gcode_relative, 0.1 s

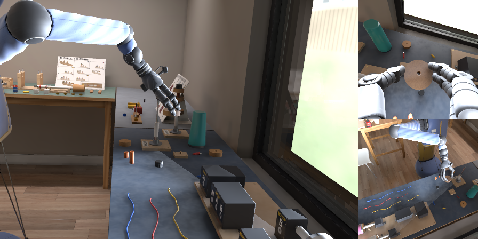R 905 -265 235, 64 1 -77, 15 -98 11, 59, tips 0 -43 177, 15 33 177, -15 45 178. Base. Camera 684 -1747 529, 17 96 -22, 99 -15 7

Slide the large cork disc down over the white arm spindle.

G91 G1 X-0.3 Y20.5 Z10.6 A-0.1 B-0.1 C0.3 S43.9
